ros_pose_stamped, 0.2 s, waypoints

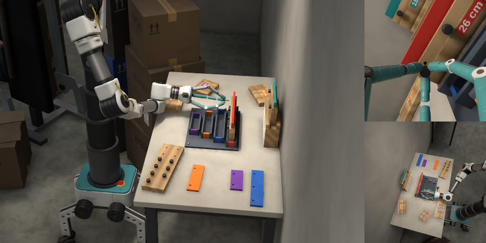R 597 -31 93, 99 2 -10, -10 0 -99, 10, tips 0 -11 198, 9 6 199, -11 6 199. Base. Camera 669 -2069 1381, -10 82 -57, 99 13 0
pose: {position: {x: 0.5969, y: -0.0314, z: 0.0932}, orientation: {x: -0.529, y: 0.520, z: -0.471, w: 0.477}}
gripper: {position: 0.0102}
thumb: {thumb_x: 0.0000, thumb_y: -0.0109, thumb_z: 0.1984}
index: {index_x: 0.0092, index_y: 0.0055, index_z: 0.1991}
middle: {middle_x: -0.0111, middle_y: 0.0064, middle_z: 0.1992}
base: {forward: 0.0000, left: 0.0000, turn_left: 0.000}

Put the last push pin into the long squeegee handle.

pose: {position: {x: 0.6041, y: -0.0319, z: 0.0931}, orientation: {x: -0.527, y: 0.520, z: -0.473, w: 0.478}}
gripper: {position: 0.0000}
thumb: {thumb_x: 0.0000, thumb_y: 0.0008, thumb_z: 0.1942}
index: {index_x: -0.0071, index_y: -0.0042, index_z: 0.1925}
middle: {middle_x: 0.0069, middle_y: -0.0036, middle_z: 0.1912}
